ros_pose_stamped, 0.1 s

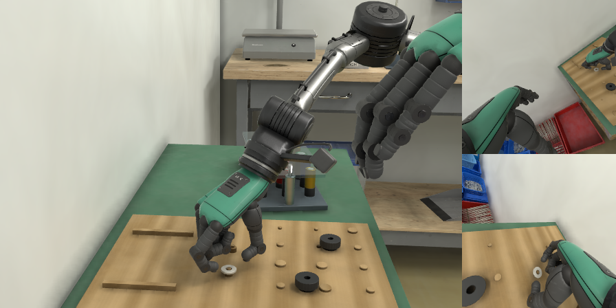R 611 31 840, 0 -1 -100, 83 56 -1, 25, tips 16 19 106, 16 75 107, 6 43 74, -10 40 66, -22 40 59. L 441 295 1094, 0 1 -100, -100 1 0, 96, tips 15 12 123, 21 -106 124, 4 -106 125, -13 -107 122, -28 -104 102. Base. Camera 603 702 1227, 1 -95 -31, -100 -1 1
right_pose: {position: {x: 0.6114, y: 0.0309, z: 0.8395}, orientation: {x: 0.468, y: 0.884, z: -0.004, w: 0.000}}
right_gripper: {position: 0.0248}
right_thumb: {thumb_x: 0.0164, thumb_y: 0.0192, thumb_z: 0.1062}
right_index: {index_x: 0.0163, index_y: 0.0746, index_z: 0.1072}
right_middle: {middle_x: 0.0062, middle_y: 0.0434, middle_z: 0.0745}
right_ring: {ring_x: -0.0098, ring_y: 0.0400, ring_z: 0.0661}
right_little: {little_x: -0.0216, little_y: 0.0396, little_z: 0.0591}
left_pose: {position: {x: 0.4406, y: 0.2950, z: 1.0940}, orientation: {x: -0.705, y: 0.710, z: 0.003, w: 0.001}}
left_gripper: {position: 0.0960}
left_thumb: {thumb_x: 0.0151, thumb_y: 0.0120, thumb_z: 0.1231}
left_index: {index_x: 0.0211, index_y: -0.1057, index_z: 0.1242}
left_middle: {middle_x: 0.0040, middle_y: -0.1062, middle_z: 0.1253}
left_ring: {ring_x: -0.0125, ring_y: -0.1069, ring_z: 0.1215}
left_little: {little_x: -0.0281, little_y: -0.1044, little_z: 0.1022}
base: {forward: 0.0000, left: 0.0000, turn_left: 0.000}

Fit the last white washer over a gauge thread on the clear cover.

right_pose: {position: {x: 0.6126, y: 0.0300, z: 0.8371}, orientation: {x: 0.468, y: 0.884, z: -0.005, w: 0.001}}
right_gripper: {position: 0.0209}
right_thumb: {thumb_x: 0.0164, thumb_y: 0.0232, thumb_z: 0.1062}
right_index: {index_x: 0.0163, index_y: 0.0696, index_z: 0.1072}
right_middle: {middle_x: 0.0062, middle_y: 0.0435, middle_z: 0.0746}
right_ring: {ring_x: -0.0099, ring_y: 0.0399, ring_z: 0.0660}
right_little: {little_x: -0.0217, little_y: 0.0397, little_z: 0.0595}
left_pose: {position: {x: 0.4406, y: 0.2949, z: 1.0940}, orientation: {x: -0.705, y: 0.710, z: 0.003, w: 0.001}}
base: {forward: 0.0000, left: 0.0001, turn_left: 0.000}
